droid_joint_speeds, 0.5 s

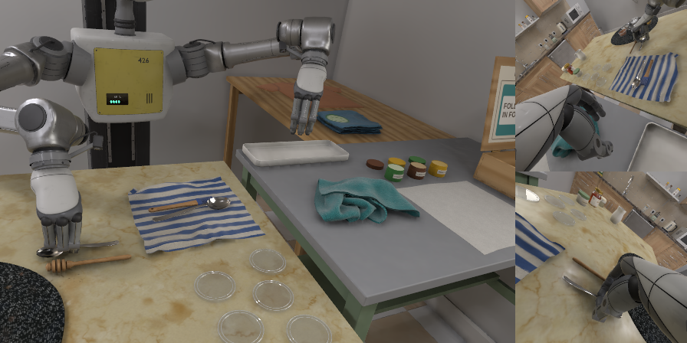R joints 69 56 -62 94 55 -70 57, 778 -255 771, 0 0 -100, 100 -1 0, 0, tips 18 42 122, 20 57 123, 7 47 78, -11 43 69. L joints 92 77 -70 102 101 -68 13, 671 289 940, -7 5 -100, -81 57 8, 48, tips 13 -19 134, 25 -82 135, 7 -83 135, -11 -83 132. Torso joints 466. Base. Camera 1417 -285 1245, -76 48 -44, 48 87 13

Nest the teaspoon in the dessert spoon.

[0.03, 0.01, 0.02, 0.00, 0.04, -0.04, -0.02, 1.00, 0.000, 0.000, 0.000, 0.000, 0.000, 0.000, 0.000, 0.002, -0.007, 0.000, 0.001, -0.007, 0.00, 0.00, 0.00, 0.00, 0.00, 0.00, 0.00, 0.54, 0.000, 0.000, 0.000, 0.000, 0.000, 0.000, 0.000, 0.000, 0.000, 0.000, 0.000, 0.000, 0.000, 0.000, 0.000, 0.000]
